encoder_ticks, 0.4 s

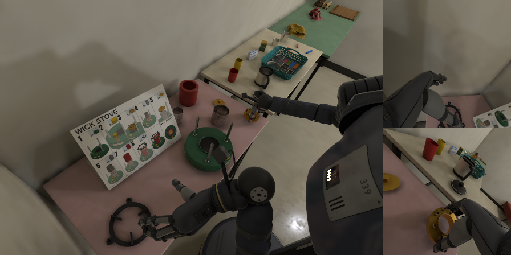R joints -35 38 22 95 6 -70 97, 228 -629 806, 5 -1 -100, -14 -99 0, 87, tips 15 -5 125, 24 98 126, 6 97 125, -10 40 58, -21 40 52. L joints 18 3 -44 134 -47 -115 105, 468 110 1135, 74 -20 -64, -26 -97 0, 96, tips 15 12 123, 21 -106 124, 4 -106 125, -13 -107 122, -28 -104 102. Torso joints 822. Camera 393 261 1621, 12 -63 -77, -95 -30 10
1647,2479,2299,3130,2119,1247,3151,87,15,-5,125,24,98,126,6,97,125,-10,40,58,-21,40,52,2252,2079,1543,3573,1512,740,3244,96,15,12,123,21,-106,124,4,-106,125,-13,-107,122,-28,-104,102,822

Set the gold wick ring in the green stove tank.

1543,2488,2298,3334,2112,1217,3118,72,15,13,127,23,92,128,6,84,125,-10,43,56,-22,42,51,2251,2079,1543,3573,1512,741,3245,96,15,12,123,21,-106,124,4,-106,125,-13,-107,122,-28,-104,102,823
